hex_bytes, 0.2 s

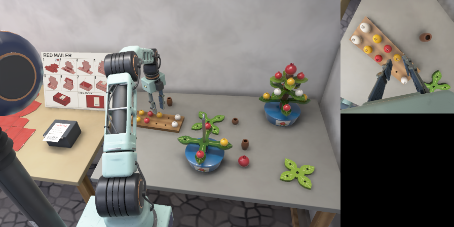R -141 812 1015, 1 100 1, 73 -1 68, 37. Base. Camera 890, -6 64 76, 99 10 0

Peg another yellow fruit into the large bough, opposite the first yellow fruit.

7FC7FE8FD800800800BB4800800800
